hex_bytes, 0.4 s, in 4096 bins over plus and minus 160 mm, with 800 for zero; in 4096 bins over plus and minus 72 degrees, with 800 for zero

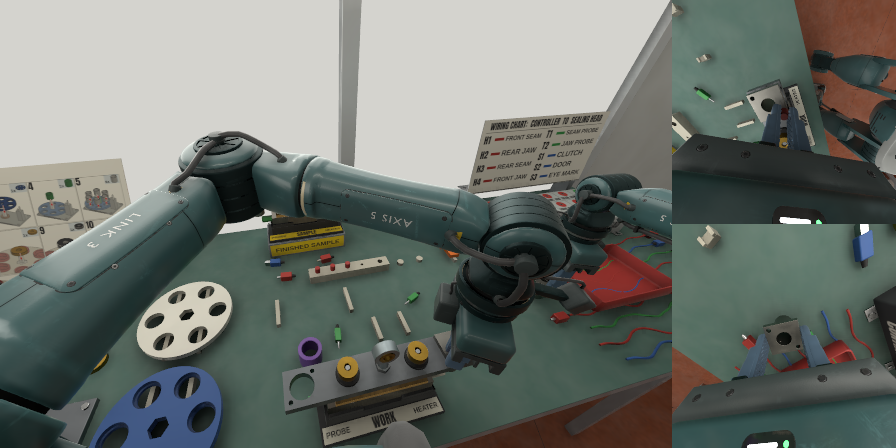R 446 430 383, 0 100 1, 17 -1 99, 44. L 162 357 183, 0 100 1, -34 1 -94, 10. Base. Camera 483, 0 60 80, 100 0 0

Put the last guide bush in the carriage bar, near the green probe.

800800800800800800B248007FF809800800800C99800800800
